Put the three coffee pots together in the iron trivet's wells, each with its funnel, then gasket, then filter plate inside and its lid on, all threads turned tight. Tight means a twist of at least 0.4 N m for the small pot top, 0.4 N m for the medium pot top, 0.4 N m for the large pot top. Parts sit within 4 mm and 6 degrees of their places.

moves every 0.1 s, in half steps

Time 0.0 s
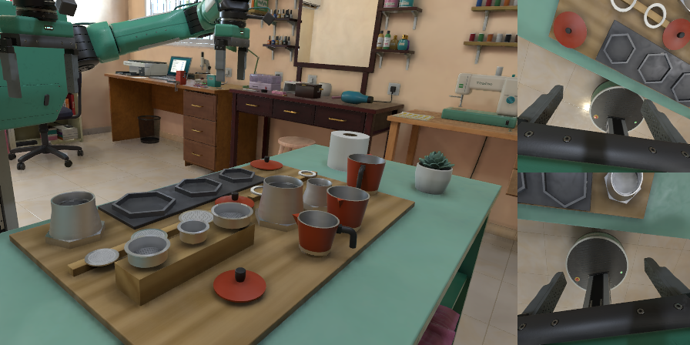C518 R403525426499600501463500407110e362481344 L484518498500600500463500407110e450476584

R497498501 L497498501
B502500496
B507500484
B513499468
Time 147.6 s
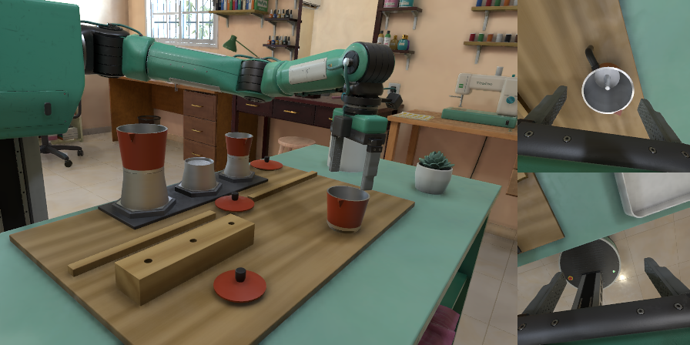C518 R372521375500600500426500432110e295483327 L550557422499600500538501407100e501517501

hold
hold
L499498502
hold
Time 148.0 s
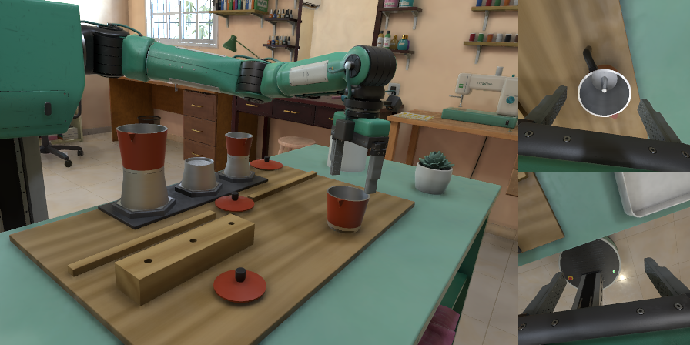C518 R371521376500600500426500432110e295483327 L550558422499600500540500409100e501517500

hold
L493512496
L490526494
L491540495
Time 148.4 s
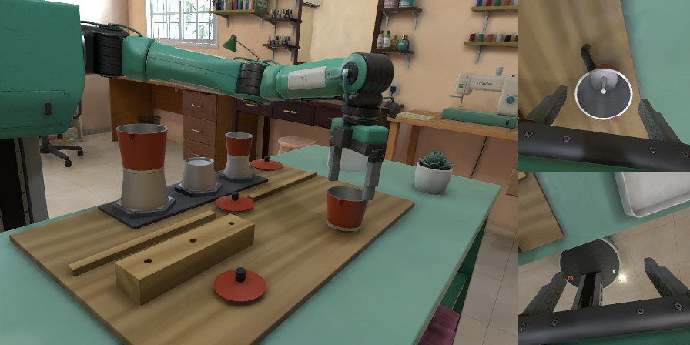C518 R371521376500600500426500432110e295483327 L550562421499600500540500409100e501518500

L496544500
L497530501
L499510502
hold
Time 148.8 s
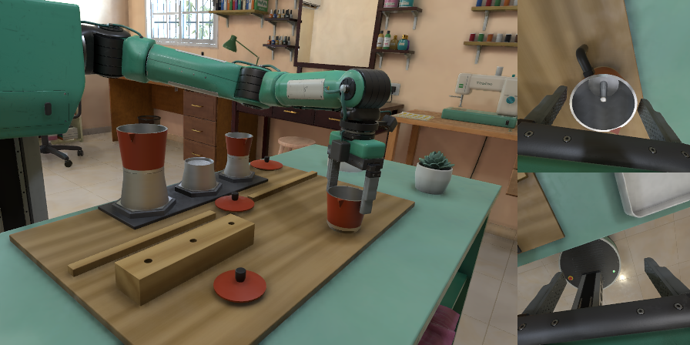C518 R371521376500600500426500432110e295483327 L550567421499600500540500409100e501521500

hold
L497498501500500500472
hold
hold
hold
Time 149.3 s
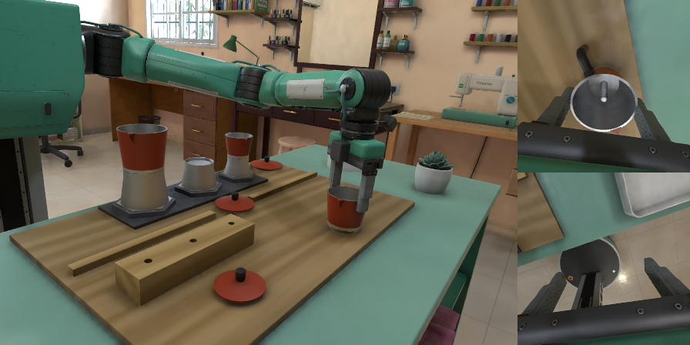C518 R371521376500600500426500432110e295483327 L549567421499600500540500409081e501521500

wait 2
L497488501
L496478502501496498500
L493466505501480498500
L483462509500458500500
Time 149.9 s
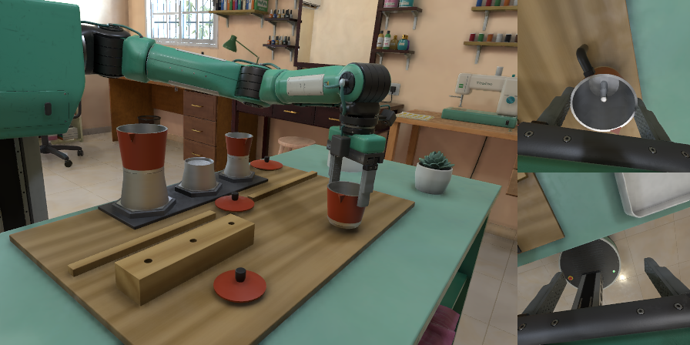C518 R372521376500600500426500432110e295483327 L549564421500600500546500411081e501520501

L463458516498430499500
L442458525500408500500
L427464532500400500500
L418470534499398502500
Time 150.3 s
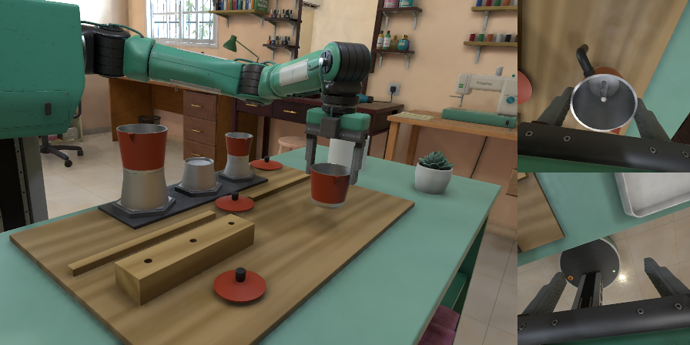C518 R371521376500600500426500432110e295483327 L539556426500600500588499453081e501520510

L415476537499398502500
L417480538501398503500
L417480538501398503500e496494548
L415480537502398501500e497480546
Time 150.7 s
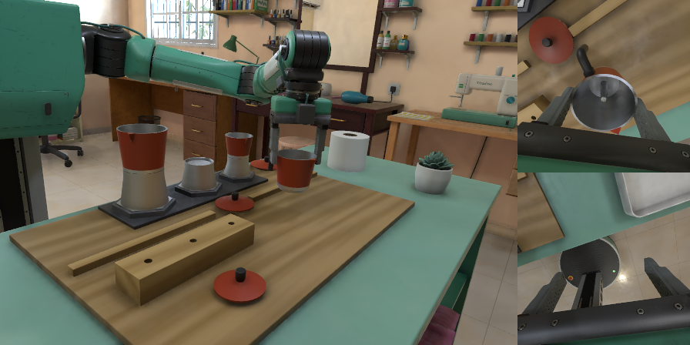C518 R371521376500600500426500432110e295483327 L521552433500600500596500527081e500520522

L415478537500398500500e495480545
L415480537500398500500e493490540
L415480537501398503500e493496533
L413480536501396503500e494494531
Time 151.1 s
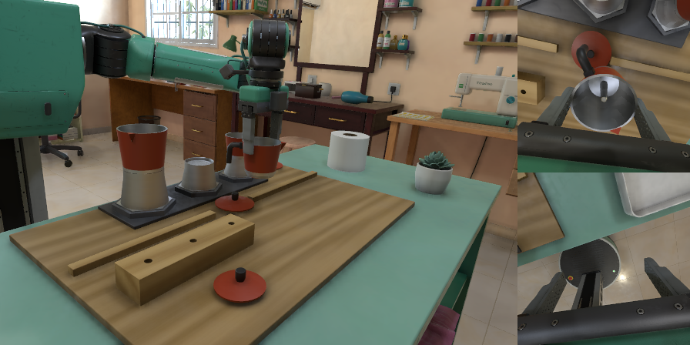C518 R371521376500600500426500432110e295483327 L504548441500600500552500585081e499517531

L416480535499396502500
L415480537500398500500
L415478537501398503500
L415480537501398503500
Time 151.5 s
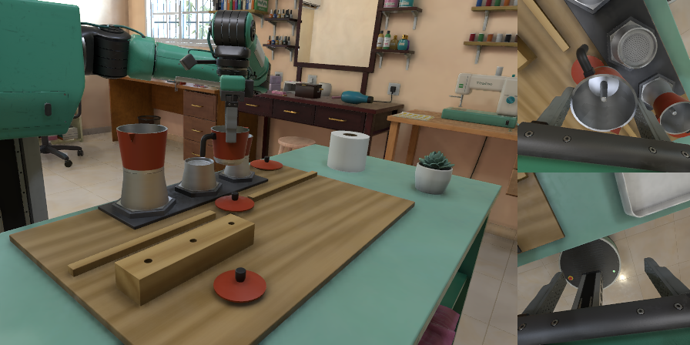C518 R371521376500600500426500432110e295483327 L486544449501600499479501598081e497515538

L418484534501398503500
L427492532501402503500
L445502524501418503500
L463510516502440501500
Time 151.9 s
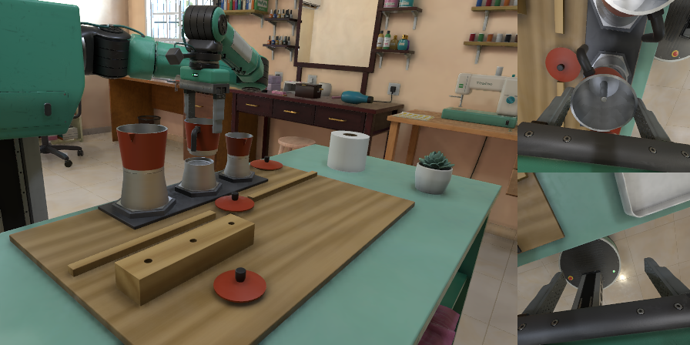C518 R371521376500600500426500432110e295483327 L472542455500600500421500562081e496514542

L482510508500468500500
hold
hold
hold
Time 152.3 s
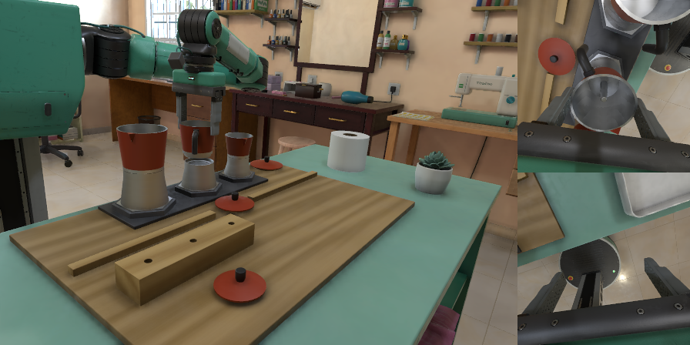C518 R372521376500600500426500432110e295483327 L470544456500600500414500550081e496514542

L501506503
L503516506
L502520508
L500516504
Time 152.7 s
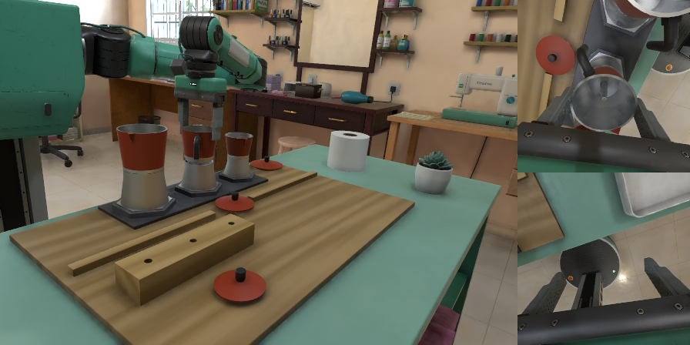C518 R371521376500600500426500432110e295483327 L471548457500600500414500550081e495515544

L499510502
L497504501
hold
hold
hold
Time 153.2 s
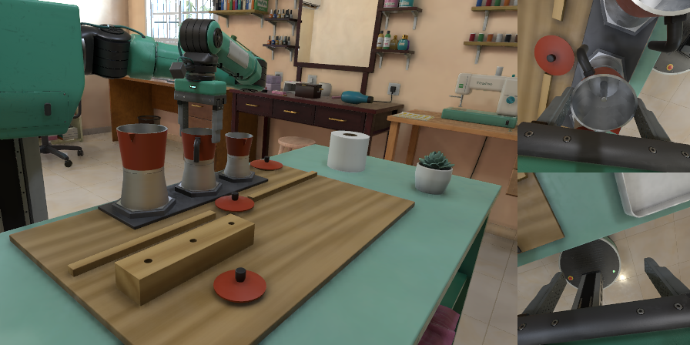C518 R371521376500600500426500432110e295483327 L471548457500600500414500550081e495515545

L497500501500544500500
L497500501500586500500e501496498
L498500499499604502500
L499500502499606502500
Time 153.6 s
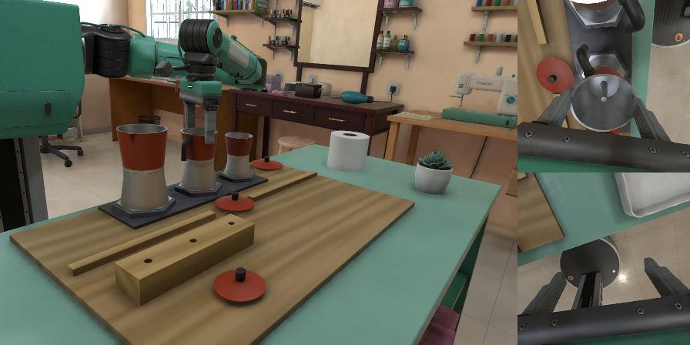C518 R371521376500600500426500432110e295483327 L471549457500600500448500586081e495515545

L497500501499606502500
L497500501500606500500
L498500499500608500500
L497500501500606500500
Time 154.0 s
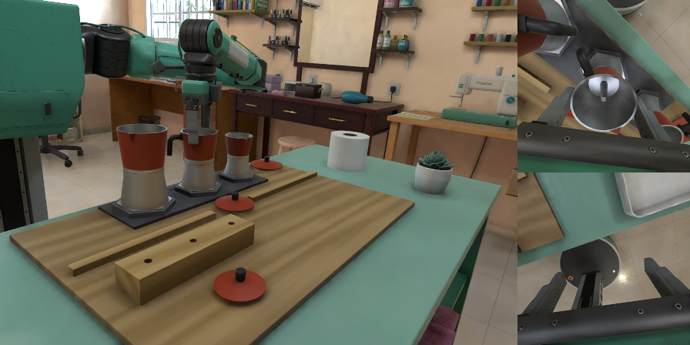C518 R371521376500600500426500432110e295483327 L471549457500600500524500597081e495516544

L497500501500606500500
L497500501500606500500e501498503
L497500501500608500500
L497500501500608500500
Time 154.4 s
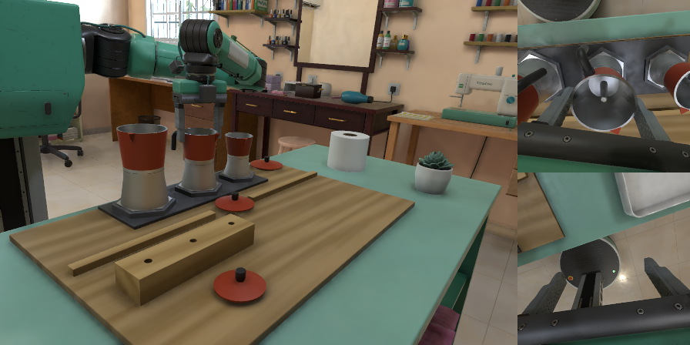C518 R371521376500600500426500432110e295483327 L470549457500600500586500551081e495515545

L499500502500606500500
L499500502500606500500
L499500502500606500500
L499500502500606500500
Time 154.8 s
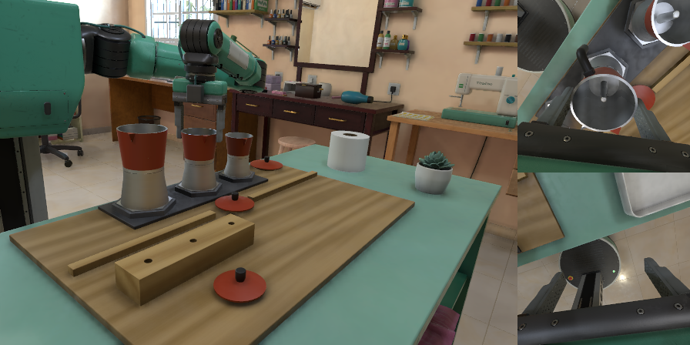C518 R371521376500600500426500432110e295483327 L470549457500600500597500475081e495516545

L497500501500606500500e502498497
L497500501500606500500
L497500501500606500500
L497500501500606500500
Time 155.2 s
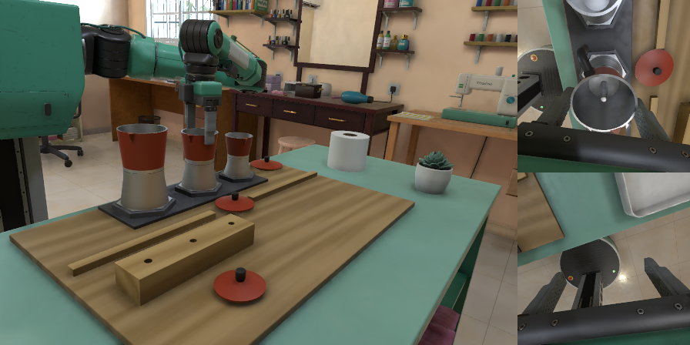C518 R371521376500600500426500432110e295483327 L470549457500600500551500414081e495516544

L497500501500606500500
L498500499500606500500
L498500499500606500500
L497500501498608499500e500498504
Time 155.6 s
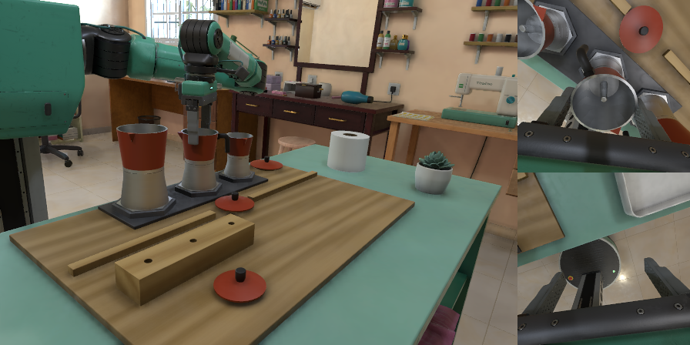C518 R371521376500600500426500432110e295483327 L471549457500600500475500403081e495517544

L497500501498608499500
L498500499500606500500
L498500499500606500500
L497500501497606501500
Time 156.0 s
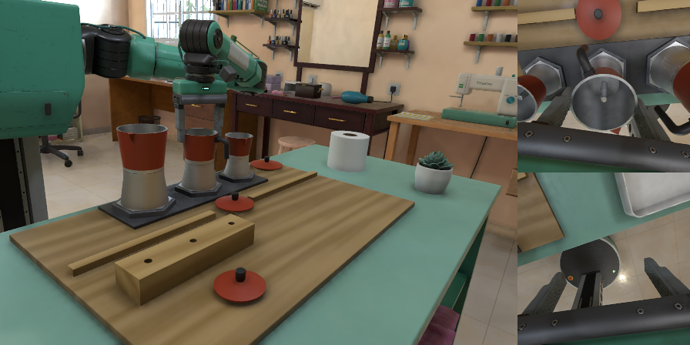C518 R371521376500600500426500432110e295483327 L471549457500600501414500450081e495517544

L497500501497606501500
L498500499499598502500e501498503
L498500499499562502500
hold
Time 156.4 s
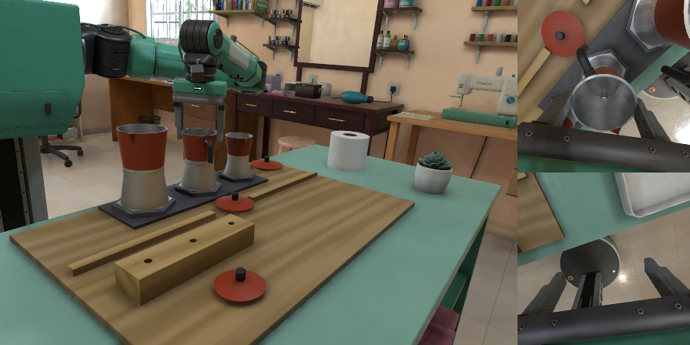C518 R371521376500600500426500432110e295483327 L471549457500600500401500513081e495517544

hold
hold
L497498501500500500500
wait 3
L499498502500500500512
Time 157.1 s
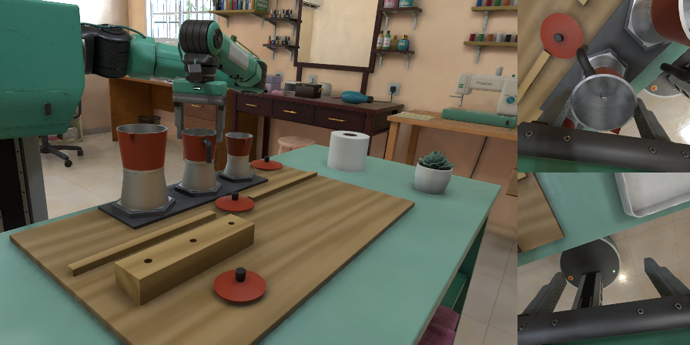C518 R371521376500600500426500432110e295483327 L471549457500600500401500514081e495517544

hold
hold
hold
L497490501500484500500
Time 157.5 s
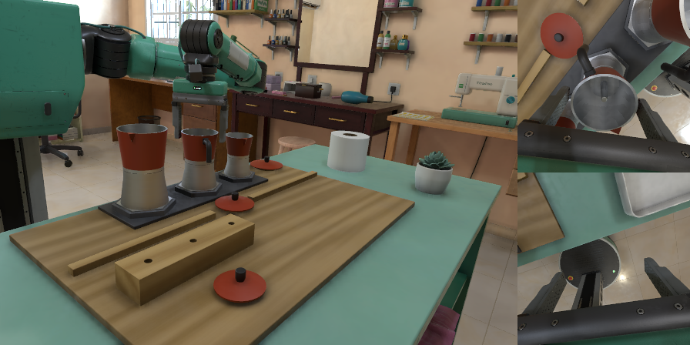C518 R371521376500600500426500432110e295483327 L471549458500600500401500513093e495517544

L498470499499440502500
L497460498497404501500
L497472501500394500500
L496492502502394501500
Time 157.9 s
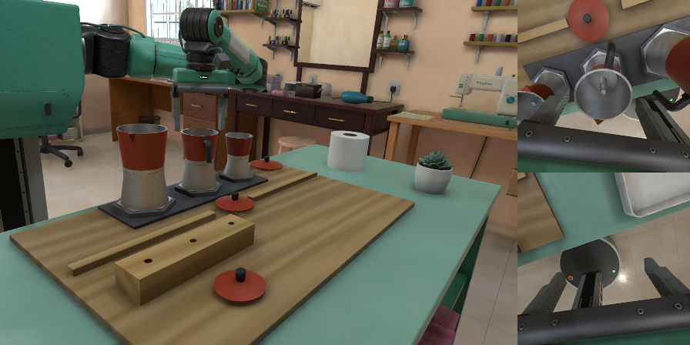C518 R371521376500600500426500432110e295483327 L470543457500600500414500449093e495515543

L499498502500394500500
L500498500500394500500e501494503
L499498502500394500500
L497498501500394500500
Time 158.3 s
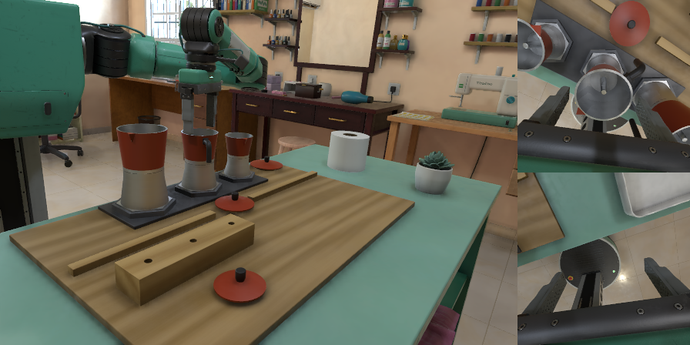C518 R371521376500600500426500432110e295483327 L471543457500600500475500403093e495514543

L497500501500396500500
L497500501500396500500
L497498501500394500500
L497498501500394500500e501494498
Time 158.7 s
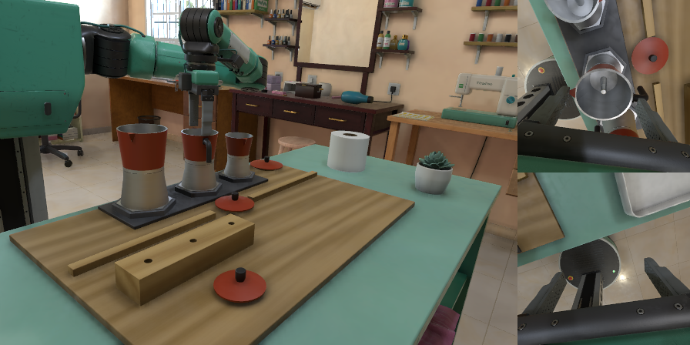C518 R371521376500600500426500432110e295483327 L470543457500600500550500414093e495514543

L499498502500394500500
L499498502500394500500
L497498501500394500500
L497498501500396500500
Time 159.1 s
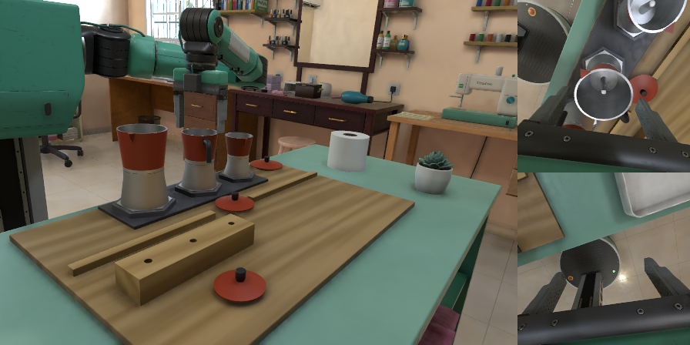C518 R371521376500600500426500432110e295483327 L471543457500600500597500474093e495513544

L497498501500396500500
L497498501500394500500e501494498
L497498501500394500500
L499498502500394500500
